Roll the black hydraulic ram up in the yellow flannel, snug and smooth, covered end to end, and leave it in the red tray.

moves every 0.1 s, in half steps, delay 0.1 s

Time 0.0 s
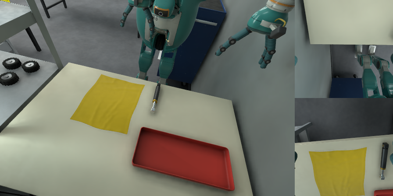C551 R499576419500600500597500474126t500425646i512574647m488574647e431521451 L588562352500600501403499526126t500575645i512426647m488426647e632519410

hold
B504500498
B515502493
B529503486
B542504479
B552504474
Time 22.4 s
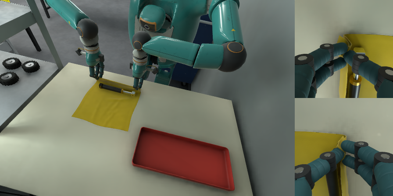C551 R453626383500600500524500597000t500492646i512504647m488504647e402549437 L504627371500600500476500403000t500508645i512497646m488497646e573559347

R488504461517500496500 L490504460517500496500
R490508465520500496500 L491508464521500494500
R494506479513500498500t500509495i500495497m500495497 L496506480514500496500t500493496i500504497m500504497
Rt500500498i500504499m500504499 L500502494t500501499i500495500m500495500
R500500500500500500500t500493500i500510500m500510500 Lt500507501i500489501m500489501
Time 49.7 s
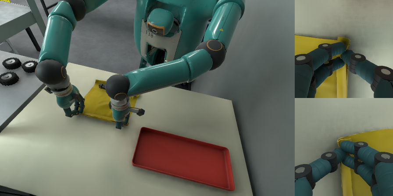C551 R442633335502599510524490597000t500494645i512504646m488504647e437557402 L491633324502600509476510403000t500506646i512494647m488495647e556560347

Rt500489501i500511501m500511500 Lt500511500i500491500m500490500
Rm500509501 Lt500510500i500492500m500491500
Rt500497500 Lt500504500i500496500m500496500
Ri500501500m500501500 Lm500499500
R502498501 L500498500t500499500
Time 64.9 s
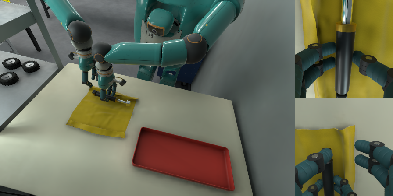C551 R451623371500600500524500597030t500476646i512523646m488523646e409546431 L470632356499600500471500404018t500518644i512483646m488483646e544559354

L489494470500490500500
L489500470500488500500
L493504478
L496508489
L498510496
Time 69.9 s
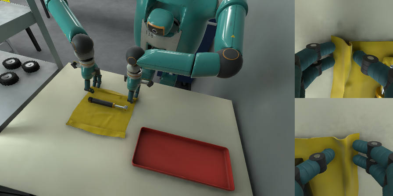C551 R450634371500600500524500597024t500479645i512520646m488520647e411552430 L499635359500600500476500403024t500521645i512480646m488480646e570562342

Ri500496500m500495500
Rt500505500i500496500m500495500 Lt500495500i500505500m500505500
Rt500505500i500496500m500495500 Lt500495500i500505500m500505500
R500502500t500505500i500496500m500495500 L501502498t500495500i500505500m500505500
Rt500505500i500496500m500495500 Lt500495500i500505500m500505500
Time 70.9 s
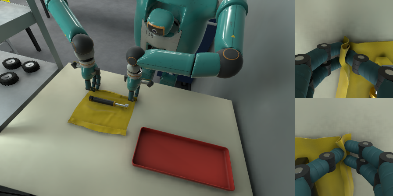C551 R450634371500600500524500597000t500492646i512508646m488506647e411552430 L499635359500600500476500403000t500508646i512493647m488493647e570562342

Rt500502500i500495500m500494500 Lt500500499i500506499m500506499
Rt500501499i500495500m500497499 Lt500494497i500506497m500506497
Ri500494500m500498499 Lt500488494i500509495m500509495
Rt500506497i500497498m500495498 Lt500483492i500512494m500511494
Rt500512496i500494497m500492497 Lt500484493
Rt500516493i500491495m500488495
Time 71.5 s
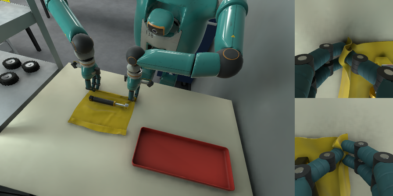C551 R450634371500600500524500597000t500492647i512505647m488504647e411552430 L499635359500600500476500403000t500508646i512495647m488496647e570562342

Rt500517492i500490495m500487494 L500502500
R500498503 L502496501
R499492504 L502492504
R500488503 L502486504
R502486504 L502486504
L500492503
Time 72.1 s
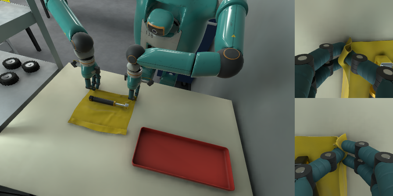C551 R451633371500600500524500597000t500492646i512505647m488504647e410551431 L499633360500600500476500403000t500507646i512495647m488495647e570562342

R499498502
hold
R500500500
hold
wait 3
R506500521 L506502518
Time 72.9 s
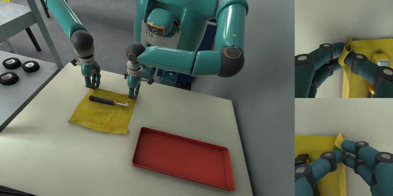C551 R451631372500600500524500597000t500492646i512505647m488504647e410551431 L499632360500600500476500403000t500507646i512495647m488495647e570561342

R513502543 L513502534
R515502550 L516502543
R515502550 L515502541
R514502549 L512502539
R514500546 L511500536i500512495
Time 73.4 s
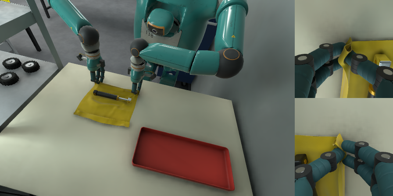C551 R454632383500600500524500597000t500492646i512505647m488504647e407550437 L502632370500600500476500403000t500507646i512495647m488495647e570562342

R512500539 L509500529
R506500526 L506500521
R499494502 L500496503
R494484479 L497490485
R493480471 L494488476
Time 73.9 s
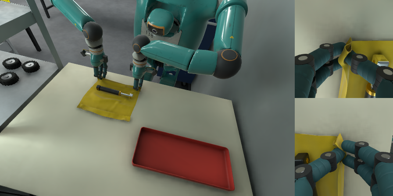C551 R455631389500600500524500597000t500492646i512505647m488504647e406549441 L504632374500600500476500403000t500507646i512496647m488495647e570563343

R492482472 L494490476
R496490483 L496494486
hold
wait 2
R500500500
hold
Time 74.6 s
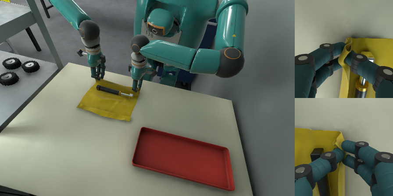C551 R454627384500600500524500597000t500492646i512505647m488504647e407548438 L503630371500600500476500403000t500507646i512496647m488495647e570562342

hold
L501502498
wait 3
R494492482 L496492486
R489484464e508486478 L491484474
R486486454503500500500 L490484465504500498500
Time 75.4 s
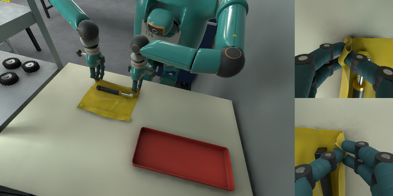C551 R454626381500600500524500597000t500492646i512505647m488504647e407548437 L502629368500600500476500403000t500507646i512496647m488495647e571561342

R486494454510500498500 L490490465510500498500
R488506456517500496500 L492498467517500496500
R490512460520500496500m500488494 L492504469521500494500i500511495
R494510476514500496500t500510495i500495497m500493496 L494504482514500496500t500490495i500506496m500506496
Rt500500497i500503498m500503498 Lt500501498i500497498m500497498
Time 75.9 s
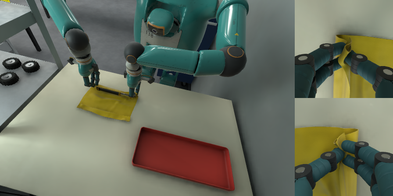C551 R451627370503599513523487596000t500492646i512505647m488504647e412548427 L500628360503599513476513404000t500507646i512495647m488495647e571560342

Rt500492499i500509500m500510499 Lt500508499i500490499m500491499
Rt500491500i500510501m500510500 Lt500510500i500490500m500490500
Rt500491501i500508501m500509501 Li500491501m500491501
Rt500496500m500504500 Li500496501m500496501
Rt500499500i500501500m500501500 Lt500501500i500499500
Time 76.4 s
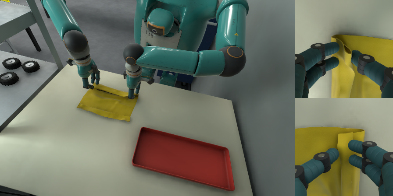C551 R451627370504599513523486596014t500484646i512515647m488515647e413549425 L500628360503599513476514404014t500516645i512485647m488485646e571560342

R500500500
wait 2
R496500480 L495500478
R490500462 L491500458
R490506457499500502500 L488504453
R490510457496500502500t500496500i500504500m500504500 L486506454496500502500t500504500i500495500m500495500
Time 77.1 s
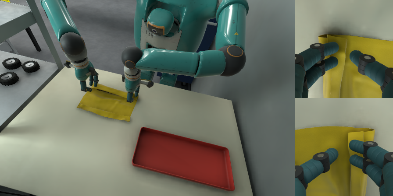C551 R449627365503599513524486596015t500483645i512515647m488515647e415549423 L499628354503599513476514404015t500517645i512485646m488485647e570560342

R486504449490500502500t500495500i500505500m500505500 L482502448490500502500
R482494438486500504500t500496500 L479498438487500502500t500504500m500496500
R481492426485500505500 L477496425486500504500
R481496423483500504500 L475494418483500504500
R486498451 L484496447487500502500
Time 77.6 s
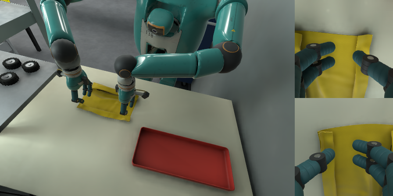C551 R445627348501600503524497597024t500479646i512520647m488520647e420551416 L493628336501600504476504403024t500521645i512480646m488480647e566558342

R495498485
L500500500499500502500
L500498500
R503502500t500498500i500501500m500502500 L497502500t500502500i500498500m500498500
R514510496 L486508504
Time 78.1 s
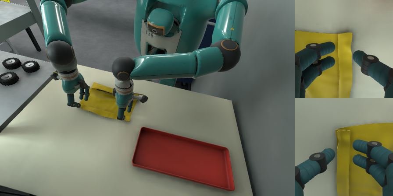C551 R444626343500600500524500597024t500479646i512520647m488520647e422551413 L492628332500600500476500403024t500521645i512480646m488480647e564556343

R526518494e512504486 L474516506t500501500i500499500
R526520494i500501500e513504488 L474518506
R521518494 L480518504
R511514496 L489514501
R506516500 L496516502
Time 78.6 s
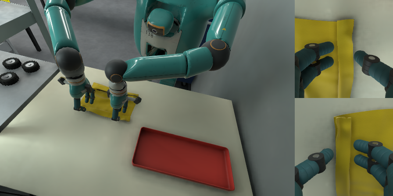C551 R450631342500600500524500597027t500477646i512521647m488522647e425553411 L486632333500600500476500403027t500523645i512479647m488478647e558558346

R502514501 L497514500
R499514502 L497512500
R500508500 L500506500
R500502500
hold
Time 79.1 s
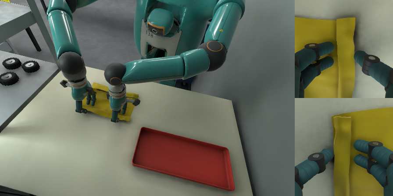C551 R450634342500600500524500597027t500477646i512521647m488522647e426555410 L486634333500600500476500403027t500523645i512479647m488478647e557560347

hold
R500500494 L500502494
R498500490 L498500490
R498498487 L496498489
R498496490 L496496489
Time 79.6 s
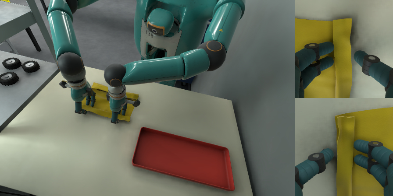C551 R450634341500600500524500597027t500477646i512521647m488522647e427555410 L486635332500600500476500403027t500523645i512479647m488478647e557560347

R498492493 L498492493
R498490493 L497490495
R498490493 L498490493
R498490493 L498490493
R498490493 L498490493
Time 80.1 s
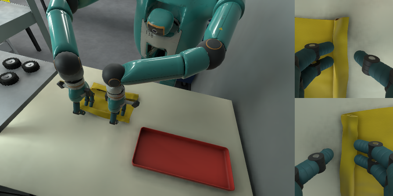C551 R449632339500600500524500597027t500477646i512521647m488522647e428554408 L485632329500600500476500403027t500523645i512479647m488478647e556559347

R498490493 L498490493
R499494492 L498494493
R499496492 L498496493
R500498494
R498498499
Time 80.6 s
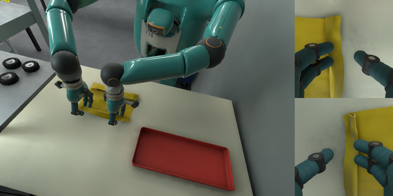C551 R449630337500600500524500597027t500477646i512521647m488522647e429554407 L485630328500600500476500403027t500523645i512479647m488478647e555558347

L500500500
hold
hold
hold
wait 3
R507500514 L500498516
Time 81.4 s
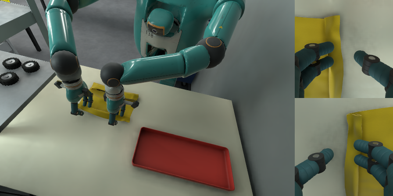C551 R448630337500600500524500597027t500477646i512521647m488522647e429553407 L485630327500600500476500403027t500523645i512479647m488478647e555558347

R512498526 L501498530
R510506522 L503506524
R505518510 L502516510
R503524503 L500522503
R500520497 L498520499
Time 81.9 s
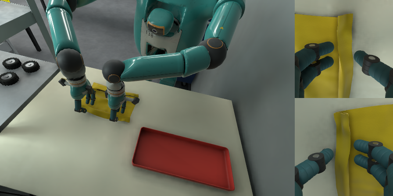C551 R450631341500600500524500597027t500477646i512521647m488522647e427554409 L485632332500600500476500403027t500523645i512479647m488478647e556558347

R497510492 L497510492
R498502487 L496502486
R497498485 L496498486
R497500485 L496500486
R497498485 L495498485
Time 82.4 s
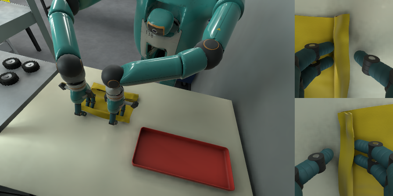C551 R450634338500600500524500597027t500477646i512521647m488522647e429556408 L484634330500600500476500403027t500523645i512479647m488478647e554560348

R495496485 L496496486
R495496485 L496496486
R498498487 L496498486
R498500493 L498500490
hold
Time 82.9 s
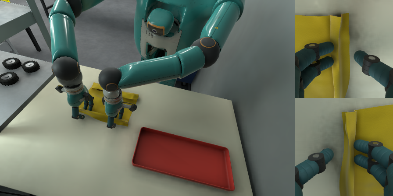C551 R449633334500600500524500597027t500477646i512521647m488522647e432556405 L483634326500600500476500403027t500523645i512479647m488478647e552559349

R500500500
hold
R500500497499500502500
R498502493493500502500 L500500494493500502500
R496502489486500504500 L498500487486500504500
R495500488483500504500 L496500486483500504500
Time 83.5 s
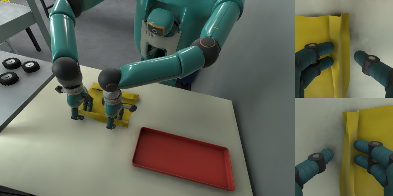C551 R449633333499600498524502597027t500477646i512521647m488522647e432556405 L483634325500600498476498403027t500523645i512478647m488478647e552559349

R496498486485500503500 L495498485483500504500
R497498485486500504500e492492506 L495498485486500504500
R496498483487500502500 L496498483489500504500m500501500
R496496483489500501500 L496498483489500504500
R496500486490500502500 L496498486490500502500
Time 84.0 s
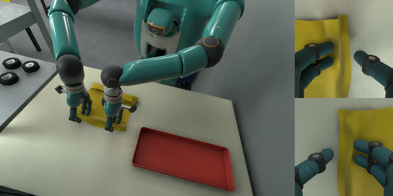C551 R448633329496599484523517596028t500477646i512522647m488522647e429555407 L482633320496599484476484404027t500523645i512478647m488478647e554558348

R498500490 L497498492
hold
hold
L500500500
R500496500t500501500i500499500m500499500 L502498501m500501500
R497482503504500498500 L506484502504500498500
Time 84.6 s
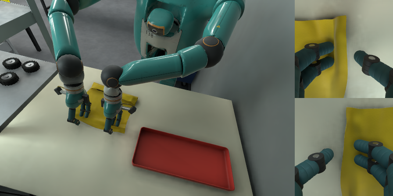C551 R447633327495598480523521595028t500477646i512522647m488522647e429555408 L481633318495598480476479405027t500523645i512478647m488479647e554558348

R494466510510500498500 L512468505510500498500
R477468533520500496500 L533470510520500496500
R466480550528500492500 L552482516526500494500
R473490535521500494500 L538492511520500496500m500499500
L512496505
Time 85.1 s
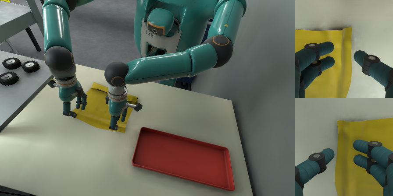C551 R442627333499600493524507597026t500478646i512521647m488521647e427552409 L488627321498600493476493403026t500523645i512479647m488480647e560555344

L502500501501500498500
hold
R500504500t500501500i500499500m500499500 L499504502501500498500m500501500
R497518500503500500500 L498518499504500498500t500497499i500503499m500503499
R492532501507500498500 L497532497507500498500t500498500i500501500m500501500
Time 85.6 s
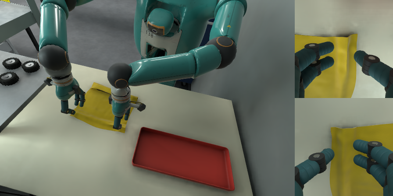C551 R441627335499600497524503597025t500478645i512520647m488521647e428552408 L490628322499600497476497403027t500523645i512479647m488479647e560556345

R494534500 L497534497t500497499i500502499m500503499
R498526499 L498526499t500495499i500504499m500505499
R500520500 L500518500t500501500i500500501m500499500
R500514500 L499514502t500502501i500499501m500498501
R500508500 L500508500m500497501
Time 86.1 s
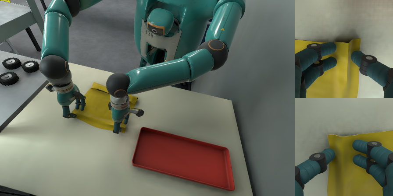C551 R440634335500600500524500597024t500479645i512520647m488520647e430556407 L490635321500600500476500403019t500518644i512482646m488483646e557559346

hold
Ri500501500
Rt500505500i500495500m500495500 Lt500496500i500504500m500504500
hold
Rt500505500 Lt500496500m500504500
Rt500505500i500496500m500496500 Lt500496500i500504500m500504500
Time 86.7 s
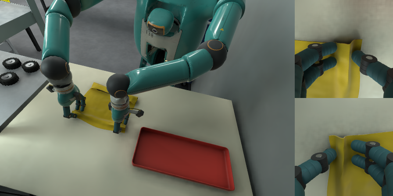C551 R441634335500600500524500597017t500482645i512516646m488517646e430556407 L489635321500600500476500403018t500518645i512484646m488484646e557559347

Rt500505500i500496500m500496500 Lt500496500m500504500
Rt500505500i500496500m500496500 Lt500496500i500504500m500504500
Rt500505500i500496500m500496500 Lt500496501i500504501m500504501
Rt500505500i500496500m500496500 Lt500496501m500504501
Rt500505500m500496500 Lt500496500i500504500m500504500
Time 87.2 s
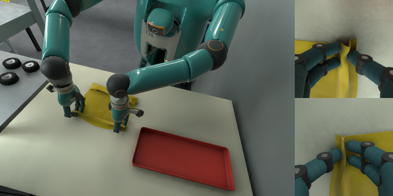C551 R441634335500600500524500597005t500489645i512511646m488512646e430556407 L489635321500600500476500403007t500513645i512488646m488489646e557559346

Rt500505500i500496500m500496500 Lt500495500i500505500m500505500
Rt500505500m500496500 Lt500495500i500505500m500506500
Rt500505500i500496500m500496500 Lt500495500i500505500
Rt500505500i500495500m500495500 Lt500500499i500506499m500506499
Rt500501499m500494500 Lt500500499i500507499m500507499
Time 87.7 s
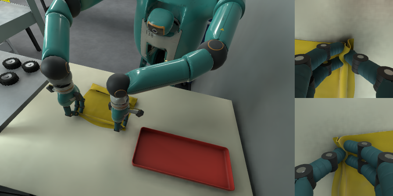C551 R441634335500600499524501597000t500494646i512508647m488508647e430556407 L489635321500600500476499403000t500509646i512492647m488493648e557559346

Ri500499499m500493499 Lt500493497i500505498m500506498
Rt500504498i500497499m500497499 Lt500487495i500508496m500508496
Rt500510496i500494497m500495497 Lt500482492i500510494m500510494
Rt500515494i500491496m500491496 Lt500484493i500510495
Rt500517492i500488495m500489495
